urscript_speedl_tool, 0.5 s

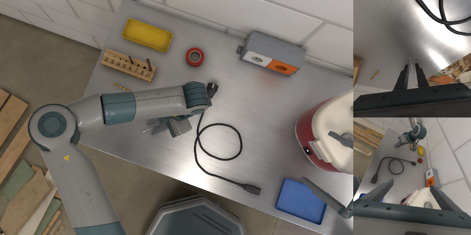R 367 813 -7, -52 65 55, 40 -39 83, 128. L -72 1016 94, -45 87 -21, 41 0 -91, 23. Camera 1036, 0 99 12, 100 0 0

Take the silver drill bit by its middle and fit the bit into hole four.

speedl(in_tool([0.000, 0.000, 0.000, 0.00, 0.00, 0.00]), a=5) # right
rq_move(0) # right
speedl(in_tool([0.005, 0.000, 0.007, 0.00, 0.00, 0.00]), a=5) # left
rq_move(209) # left
